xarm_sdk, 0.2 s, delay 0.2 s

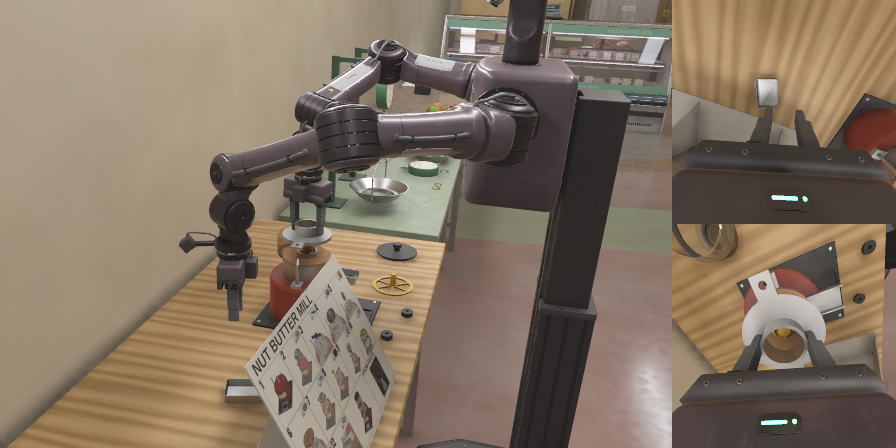R 494 -1 234, -1 1 -100, -96 26 1, 59. L 542 319 173, 0 0 -100, 25 -97 0, 30. Base. Camera 98 1282 780, 23 -90 -37, -97 -26 3
right.set_servo_cartesian([494.0, -0.6, 234.4, 179.6, 0.3, -105.2])
right.set_gripper_position(455)
left.set_servo_cartesian([542.1, 318.6, 173.4, 179.9, 0.2, 14.6])
left.set_gripper_position(235)
base.move(0.0, 0.0, 0.0)

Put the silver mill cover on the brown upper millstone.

right.set_servo_cartesian([494.0, -2.0, 214.1, 179.6, 0.3, -105.2])
right.set_gripper_position(378)
left.set_servo_cartesian([542.0, 318.8, 173.4, 179.9, 0.1, 14.7])
base.move(-0.1, 0.0, 0.0)
